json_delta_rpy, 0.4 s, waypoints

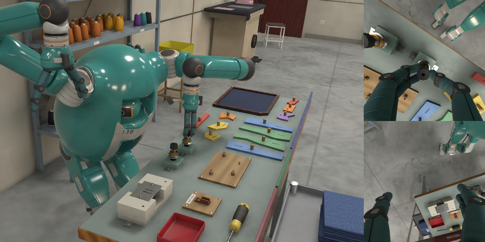R 285 -419 1127, 0 0 -100, 0 100 0, 126, tips 0 -75 146, 12 74 147, -12 74 147. L 377 30 928, 0 -1 -100, -72 69 0, 16, tips 0 16 146, 12 -17 146, -12 -16 146. Base. Camera 1158 -962 1495, -58 71 -39, 76 65 6

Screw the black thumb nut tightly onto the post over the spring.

{"right": {"position": {"x": 0.1, "y": -0.1, "z": -0.1}}, "left": {"position": {"x": 1.6, "y": -0.3, "z": -0.1}, "rotation": {"roll": -0.1, "pitch": -0.3, "yaw": -36.8}, "grip": 0.01, "thumb": {"thumb_x": 0.0, "thumb_y": -4.0, "thumb_z": -1.0}, "index": {"index_x": 0.0, "index_y": 3.0, "index_z": -1.0}, "middle": {"middle_x": 0.0, "middle_y": 3.0, "middle_z": -1.0}}, "base": {"forward": -0.1, "left": 0.1, "turn_left": 0.0}}
